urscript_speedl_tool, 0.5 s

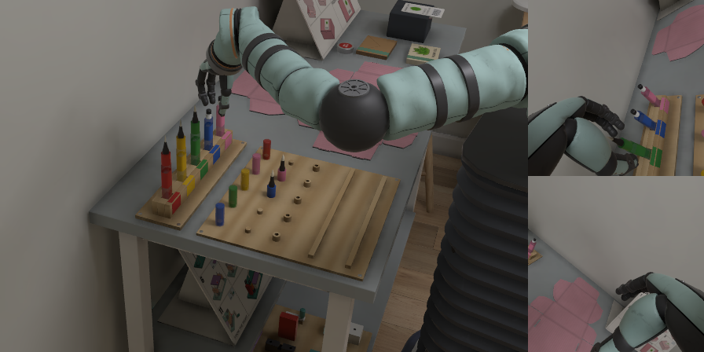R 302 342 1406, 0 100 0, -87 0 50, 81, tips 13 -10 103, 18 89 104, 3 90 105. L -59 597 1116, -1 100 0, 55 0 -84, 34, tips 13 -16 104, 20 -62 106, 5 -63 105. Base. Camera 765, 3 56 83, 100 -5 0

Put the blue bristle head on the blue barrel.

speedl(in_tool([0.001, -0.001, 0.000, 0.00, 0.00, 0.00]), a=5) # right
rq_move(0) # right
set_thumb([0.000, 0.000, 0.000]) # right
set_index([0.000, 0.000, 0.000]) # right
set_middle([0.000, 0.000, 0.000]) # right
speedl(in_tool([0.124, 0.164, 0.141, 0.00, -0.01, 0.26]), a=5) # left
rq_move(148) # left
set_thumb([0.000, 0.000, 0.000]) # left
set_index([0.000, 0.000, 0.000]) # left
set_middle([0.000, 0.000, 0.000]) # left
set_base([0.000, 0.000, 0.000])
